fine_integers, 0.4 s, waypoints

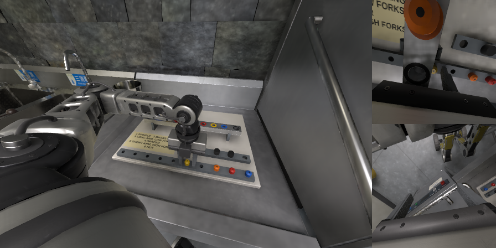R 210 -280 296, 0 0 -100, 0 100 0, 110. L 310 220 43, 0 0 -100, 47 -88 0, 35. Base. Head 40 38. Camera 106 56 414, 60 51 -62, 64 -77 0
21049,-27954,29557,-38,31410,-5,11000,31021,22040,4345,30485,7550,-6,3515,0,0,0,6995,6645

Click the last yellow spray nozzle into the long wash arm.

21050,-27953,29556,-39,31410,-5,11000,31019,22044,4443,30476,7548,-9,15,0,1,5,6972,6636
